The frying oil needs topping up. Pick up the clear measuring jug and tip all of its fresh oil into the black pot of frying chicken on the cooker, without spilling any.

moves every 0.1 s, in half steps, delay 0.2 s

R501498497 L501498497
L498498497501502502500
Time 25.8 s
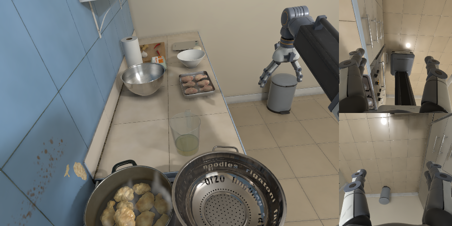C537 R682626445500600499400500498126t500425646i512574647m488574647e683569420 L598621444500600501600500501126t500575645i512426647m488426647e599567419

L491500494502506503500
R499496498 L481504489501512509500
L467510483500520514500
L456516477496530519500
L445518472492536524500
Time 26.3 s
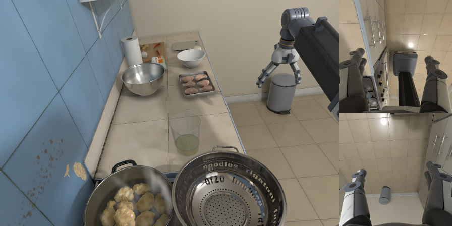C537 R682626445500600499400500498126t500425646i512574647m488574647e683569420 L594622442494600502600506493126t500575645i512426647m488426647e598568417

L438520469487540528500
L435520467483542528500
L433522468478542529500
L433520468477542527500
L435520467476540528500
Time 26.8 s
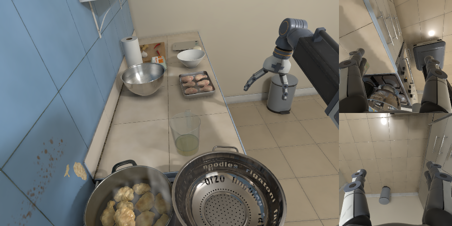C537 R682626445500600499400500498126t500425646i512574647m488574647e683569420 L580628436473596497589523461126t500575645i512426647m488426647e597573413

L433520465476540528500
L433520465474540527500
L435518464474540527500
L435518464474540527500
L437518463473540528500
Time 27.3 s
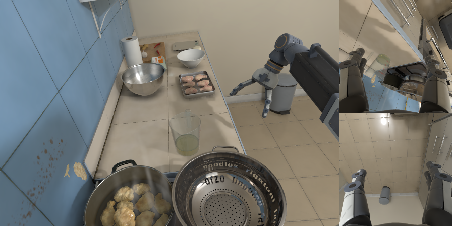C537 R682626445500600499400500498126t500425646i512574647m488574647e683569420 L560634427446584491558529424126t500575645i512426647m488426647e594586407

L437516463472540526500
L437516460472538526500
L437516456472536526500
L440516453472536526500
L447514456475532524500
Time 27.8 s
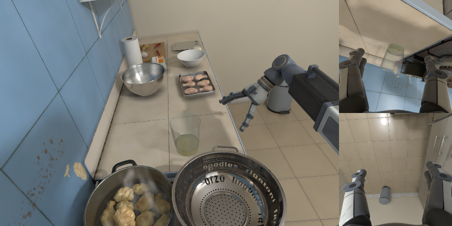C537 R682626445500600499400500498126t500425646i512574647m488574647e683569420 L543638417426567495522517404126t500575645i512426647m488426647e590599395

L453510459479526519500
L466506467483520514500
L480504477489512509500
L489500488496506505500
hold
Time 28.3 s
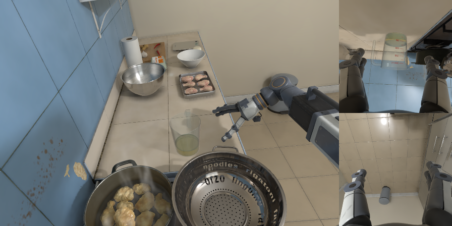C537 R682626445500600499400500498126t500425646i512574647m488574647e683569420 L532641409416554501500501400126t500575645i512426647m488426647e587606384

hold
L501498497500500500500
hold
L497500495500502500500
L488504493501504502500
L472512487499510503500
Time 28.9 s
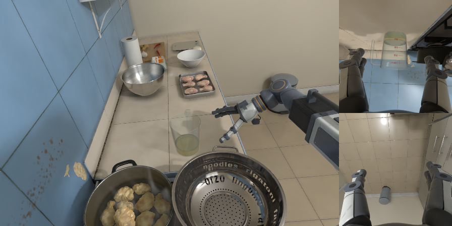C537 R682626445500600499400500498126t500425646i512574647m488574647e683569420 L531641408415553502498500400126t500575645i512426647m488426647e586608382

L457518483499514503500
L445522482501518504500
L440524485502520503500
L438522491502520503500
L439518495501518504500
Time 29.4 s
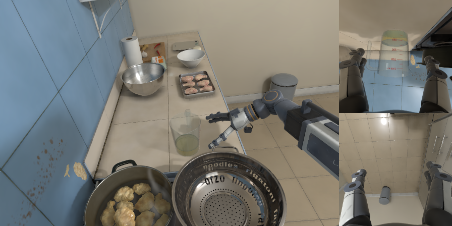C537 R682626445500600499400500498126t500425646i512574647m488574647e683569420 L521646405415551511487500401126t500575645i512426647m488426647e580612375

L441514501501516504500
L446510505502514503500
L454506507502512503500
L464502507501508502500
L474500505501506502500
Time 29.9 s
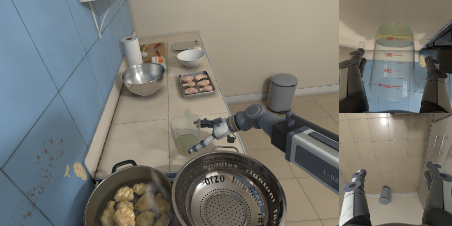C537 R682626445500600499400500498126t500425646i512574647m488574647e683569420 L506651406416548524473500404126t500575645i512426647m488426647e568617368

L483498504
hold
L497498499
hold
hold
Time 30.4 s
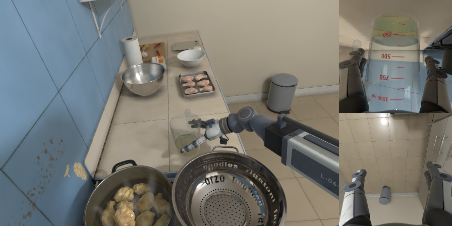C537 R682626445500600499400500498126t500425646i512574647m488574647e683569420 L501651408416547527469500405126t500575645i512426647m488426647e562618368

hold
hold
L501496497
L502494496
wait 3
Lt500495500i500505500m500505500
Lt500488500i500512500m500512500
Lt500488500i500512500m500512500
Lt500490500i500511500m500511500
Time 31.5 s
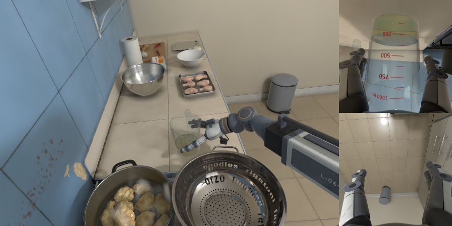C537 R682626445500600499400500498126t500425646i512574647m488574647e683569420 L501651407416547527469500405126t500572646i512429647m488429647e562618368

Lt500497500i500502500m500501500
Lt500489503i500509502m500511502
Lt500473504i500521503m500523503
Lt500461502i500530502m500532502
hold
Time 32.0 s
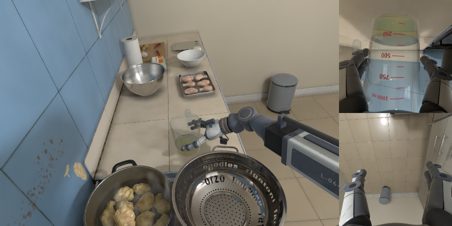C537 R682626445500600499400500498126t500425646i512574647m488574647e683569420 L501651407416547527469500405109t500564646i512439647m488437647e562618368

L499492498t500459498i500532500m500534500
L499484498
L501470497
L503458498
L502446499
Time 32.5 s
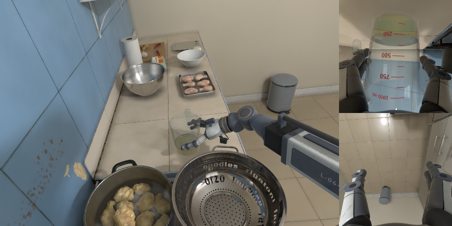C537 R682626445500600499400500498126t500425646i512574647m488574647e683569420 L501650407416547527469500405108t500563646i512439647m488437647e562617368

L502434499
L501424497
L503422498
L502428499
L502440499
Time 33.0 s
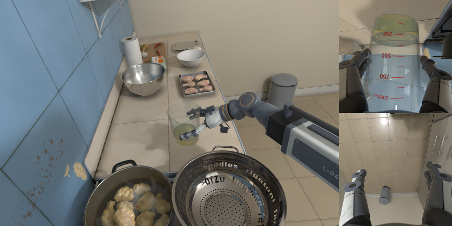C537 R682626445500600499400500498126t500425646i512574647m488574647e683569420 L501635407416547527469500405108t500563646i512439647m488437647e562606368

L501458497
L501472497
L501484497
hold
hold
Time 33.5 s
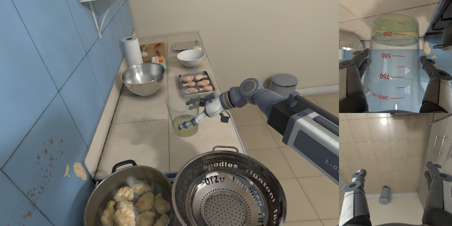C537 R682626445500600499400500498126t500425646i512574647m488574647e683569420 L501623407416547527469500405108t500563646i512439647m488437647e563596368

hold
L499494496
L496492493501498502500
L487486487501494502500
L474478479500490500500
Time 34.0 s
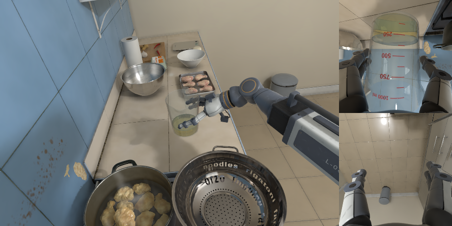C537 R682626445500600499400500498126t500425646i512574647m488574647e683569420 L501623407416547527470500405108t500563646i512439647m488437647e562596368

L457470468500486500500
L442464457503480501500
L427462445507474500500
L416462436512470499500
L408466431517468501500
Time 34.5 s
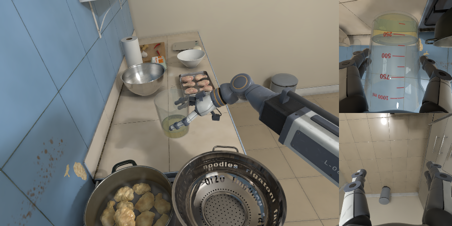C537 R682626445500600499400500498126t500425646i512574647m488574647e683569420 L488617398413547515484502401108t500563646i512440647m488437647e553591367

L405470429521466503500
L403478427525466505500
L405482429528466506500
L408488431532468508500
L416492436533470509500
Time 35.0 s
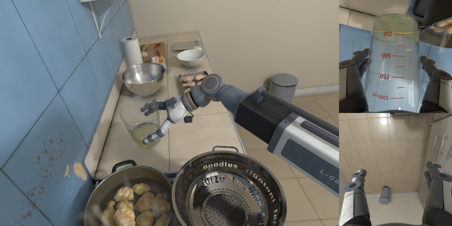C537 R682626445500600499400500498126t500425646i512574647m488574647e683569420 L463611380410544498513522403108t500563646i512440647m488438647e534587363

L430494446532476512500
L447496456531480513500
L464496468531486513500
L477496479531492513500
L489496488529496514500
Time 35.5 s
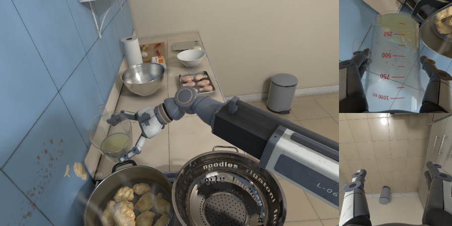C537 R682626445500600499400500498126t500425646i512574647m488574647e683569420 L446610368408539490528547416108t500564646i512440647m488438647e521589358

L497500492529498514500
L502502496529500514500
L503502498528500513500
L504502495525500512500
L504502495521500510500
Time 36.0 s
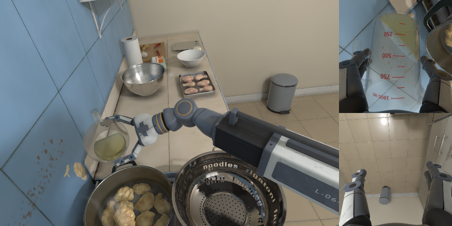C537 R682626445500600499400500498126t500425646i512574647m488574647e683569420 L443611366404529497523570433108t500564646i512440647m488438647e521594352

L504500495518500509500
L502500496517500508500t500459499i500530500
L502500496514500507500
L504498495512500507500
L504496495511500505500
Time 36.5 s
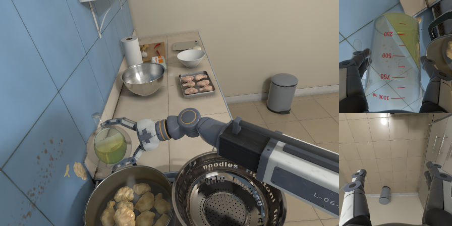C537 R682626445500600499400500498126t500425646i512574647m488574647e683569420 L444612366402522502518583446108t500564646i512440647m488438647e523599349

L504496495511500505500
L503496493511500505500
L503496493511500505500
L504496495511500505500
L504498495511500505500
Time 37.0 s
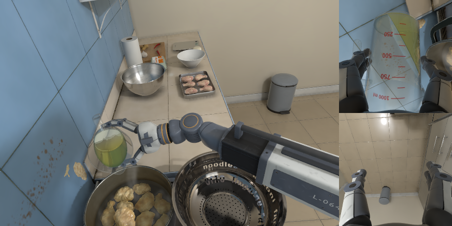C537 R682626445500600499400500498126t500425646i512574647m488574647e683569420 L444612365401517504513588455108t500564646i512441647m488438647e524602347

L504498495512500507500
L503496493512500507500
L504496495511500505500
L504496495511500505500
L504498495511500505500
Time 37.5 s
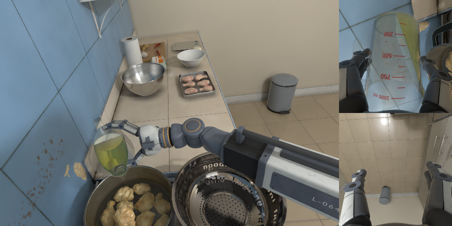C537 R682626445500600499400500498126t500425646i512574647m488574647e683569420 L444613364401512505510593463108t500564646i512441647m488438647e525604346

L503496493511500505500
L504494492511500505500
L504494492511500505500
L504494492512500507500
L503492493512500507500
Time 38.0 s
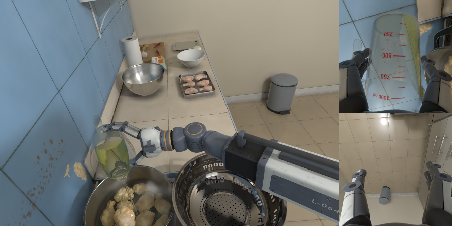C537 R682626445500600499400500498126t500425646i512574647m488574647e683569420 L445613363400507506505596473108t500564646i512441647m488438647e526607344

L503492493511500505500
L504490492511500505500
L504490492511500505500
L504488492511500505500
L504488492511500505500
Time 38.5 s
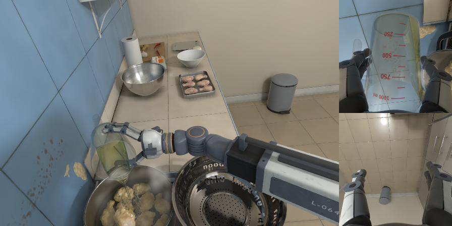C537 R682626445500600499400500498126t500425646i512574647m488574647e683569420 L445612362400503507501598482108t500564646i512441647m488438647e526608343

L504486492509500506500
L504486492512500507500
L505486489513500506500
L505484489514500507500
L507480488516500509500
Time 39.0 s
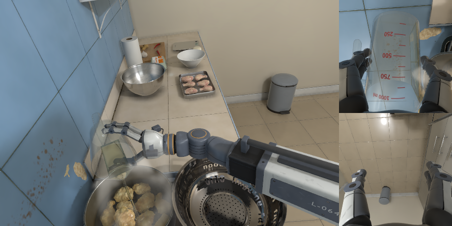C537 R682626445500600499400500498126t500425646i512574647m488574647e683569420 L446609361400497507497600491108t500564646i512441647m488438647e527609341

L506478487518500509500
L507476486521500510500
L509474484521500510500
L509472484521500510500
L507472486517500508500
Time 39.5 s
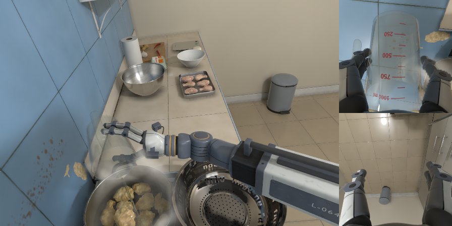C537 R682626445500600499400500498126t500425646i512574647m488574647e683569420 L447604358401489506490599507108t500564646i512441647m488438647e528609339

L507476488514500507500
L504484492
hold
L501494497501500502500
hold
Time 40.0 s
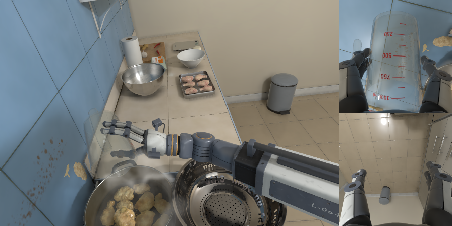C537 R682626445500600499400500498126t500425646i512574647m488574647e683569420 L449600355401483504484597519108t500564646i512441647m488438647e529608338

hold
hold
hold
hold
hold
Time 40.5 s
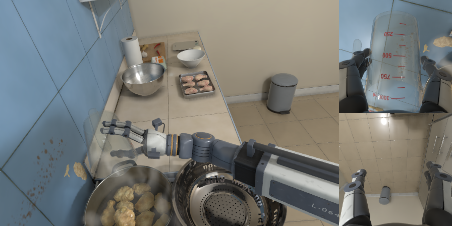C537 R682626445500600499400500498126t500425646i512574647m488574647e683569420 L449599355402483504484597520108t500564646i512441647m488438647e529608338

hold
hold
hold
hold
hold
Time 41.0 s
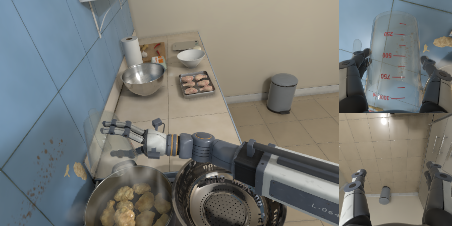C537 R682626445500600499400500498126t500425646i512574647m488574647e683569420 L449599355402483504484597520108t500564646i512441647m488438647e529608338

hold
hold
hold
hold
hold
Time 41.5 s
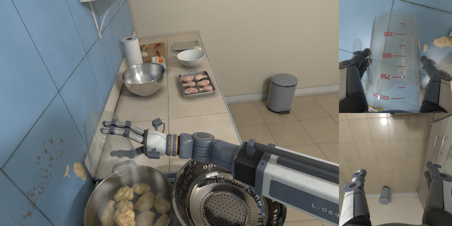C537 R682626445500600499400500498126t500425646i512574647m488574647e683569420 L449599355402483504484597520108t500564646i512441647m488438647e529608338

L502498499
L500504500496500498500
L499512506489500495500
L494526513476500489500
L490536521467500483500
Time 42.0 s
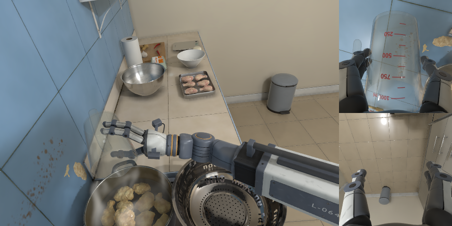C537 R682626445500600499400500498126t500425646i512574647m488574647e683569420 L448600355401484504485597518108t500564646i512441647m488438647e529608338

L491540526461500481500
L492538527455500479500i500528500m500534501
L499530532452502479500
L509518535451506477500
L526504538452512479500
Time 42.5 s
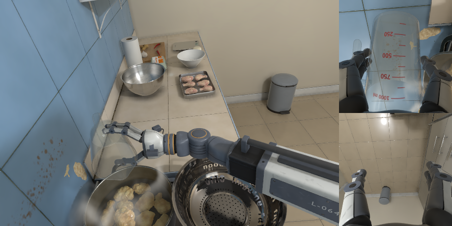C537 R682626445500600499400500498126t500425646i512574647m488574647e683569420 L446611363400503507501598481108t500564646i512440647m488438647e527608343

L539496544453516481500
L550490546456518484500
L559490549457520486500
L567490549459524489500
L569488550460524491500
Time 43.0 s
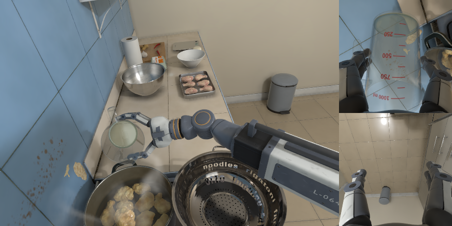C537 R682626445500600499400500498126t500425646i512574647m488574647e683569420 L456612375404523515510581442108t500564646i512440647m488438647e533599348

L571490549461524492500
L572494550461526495500
L573504552462526497500
L573512552463526498500
L572520550463526498500
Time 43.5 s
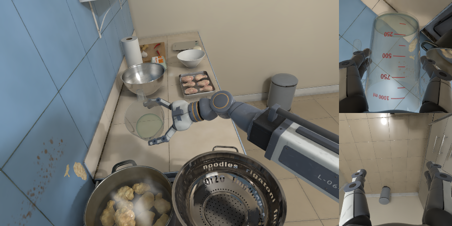C537 R682626445500600499400500498126t500425646i512574647m488574647e683569420 L473611387409534524500558419108t500564646i512440647m488438647e543593352

L573528548464524500500
L570536547463524503500
L566544545462522504500
L558552540462520504500
L548564533463516506500
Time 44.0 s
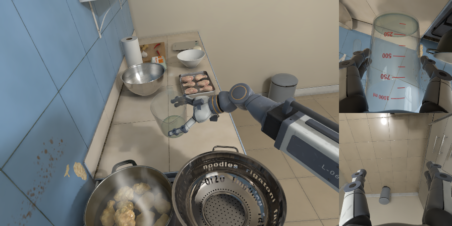C537 R682626445500600499400500498126t500425646i512574647m488574647e683569420 L491620400415543530481528406108t500564646i512440647m488438647e555595360

L534578523470512506500
L521588513479508504500
L509584503489504502500
L503570498
L502552496
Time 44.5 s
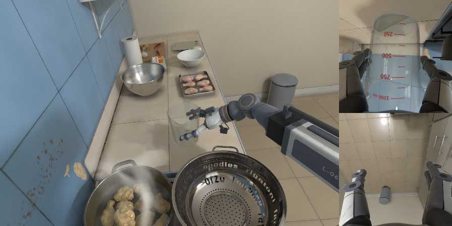C537 R682626445500600499400500498126t500425646i512574647m488574647e683569420 L501640407416547527470501405108t500564646i512440647m488438647e562607367

L501536497
L502520499
L502508499
hold
L501500497
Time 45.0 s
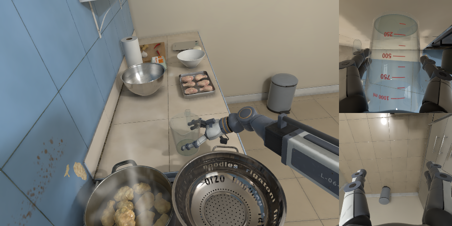C537 R682626445500600499400500498126t500425646i512574647m488574647e683569420 L501651407416547527470500405108t500564646i512440647m488438647e562618368

hold
hold
Lt500479502i500515501m500518502
Lt500501500i500501500m500501500
Lt500502500i500499500m500499500
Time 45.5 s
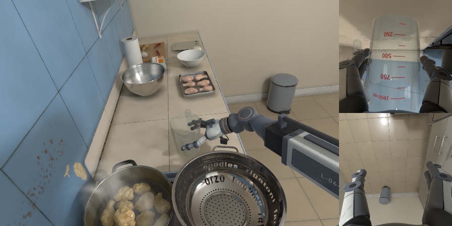C537 R682626445500600499400500498126t500425646i512574647m488574647e683569420 L501651407416547527469500405108t500564646i512440647m488438647e562618368

Lt500502500i500498500m500498500
Lt500503500i500497500m500497500
Lt500507500i500492501m500492501
Li500491500m500492500
Lm500496500
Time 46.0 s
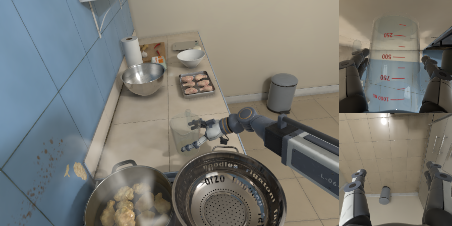C537 R682626445500600499400500498126t500425646i512574647m488574647e683570420 L501651407416547527470501405116t500569645i512436647m488434646e562618368

hold
Lt500499500
L505496497t500501500i500498500m500498500
L516496494499498498500
L534492489498494497500i500498500
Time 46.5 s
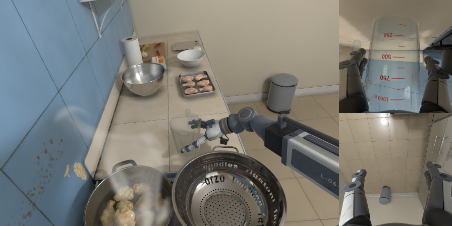C537 R682626445500600499400500498126t500425646i512574647m488574647e683569420 L501651407416547527470501405126t500573645i512428647m488428647e562618368

L553486486498490497500
L570476487498484497500
L584468492499478496500
L587462500499474496500
L582458508499474496500
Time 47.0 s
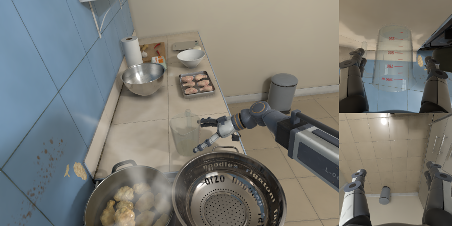C537 R682626445500600499400500498126t500425646i512574647m488574647e683569420 L516648405415550517480500402126t500575645i512426647m488426647e575614370

L567462511499478496500
L547470509499484496500
L526482507499490498500
hold
L502496499
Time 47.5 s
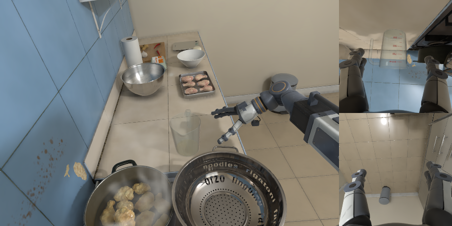C537 R682626445500600499400500498126t500425646i512574647m488574647e683569420 L530640406415553504496500400126t500575645i512426647m488426647e585607378

hold
hold
hold
hold
hold
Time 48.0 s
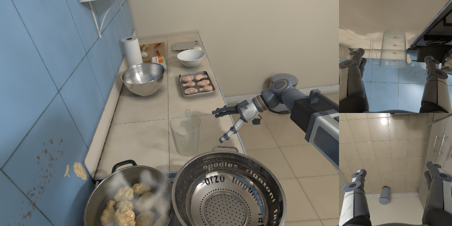C537 R682626445500600499400500498126t500425646i512574647m488574647e683569420 L531640407415553502497500400126t500575645i512426647m488426647e586606380

hold
hold
hold
hold
hold
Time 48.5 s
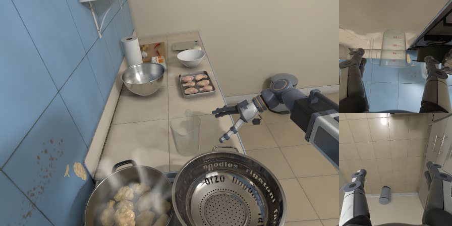C537 R682626445500600499400500498126t500425646i512574647m488574647e683569420 L531640407415553502497500400126t500575645i512426647m488426647e586606380

hold
hold
hold
hold
hold
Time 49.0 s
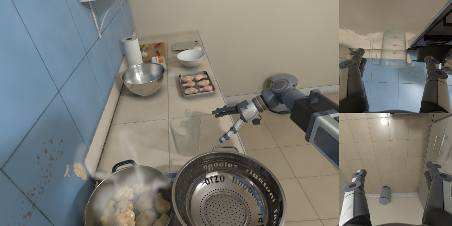C537 R682626445500600499400500498126t500425646i512574647m488574647e683569420 L531640407415553502497500400126t500575645i512426647m488426647e586606380

done
